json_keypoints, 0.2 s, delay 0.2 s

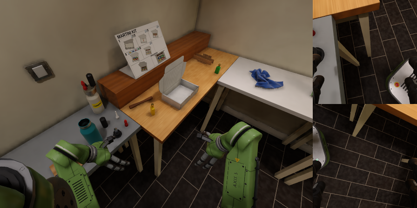R 422 -158 977, 28 19 -94, 95 -20 24, 126, tips 18 -74 147, 18 74 147, -18 74 147, -18 -74 147. L 357 239 950, 46 -33 -82, -70 -70 -10, 126, tips 18 74 147, 18 -74 147, -18 -74 147, -18 74 147. Base. Camera 109 15 1570, 69 11 -72, 15 -99 0
{"right": {"points": [388.8, -181.3, 1089.9, 352.9, -143.0, 959.6, 491.6, -172.9, 994.5], "thumb": [18.4, -73.8, 146.7], "index": [18.4, 73.6, 146.7], "middle": [-18.4, 73.6, 146.7], "ring": [-18.4, -73.6, 146.7]}, "left": {"points": [301.7, 279.7, 1049.2, 305.3, 188.1, 942.8, 407.9, 290.9, 958.0], "thumb": [18.4, 74.0, 146.6], "index": [18.4, -74.1, 146.5], "middle": [-18.4, -74.1, 146.5], "ring": [-18.4, 74.1, 146.5]}, "base": [0.0, 0.0, 0.000]}

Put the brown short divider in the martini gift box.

{"right": {"points": [389.2, -183.1, 1089.5, 353.3, -144.5, 959.3, 492.0, -174.5, 994.1]}, "left": {"points": [302.0, 278.0, 1049.6, 305.6, 186.6, 942.9, 408.2, 289.5, 958.3]}, "base": [36.8, -79.9, 0.107]}
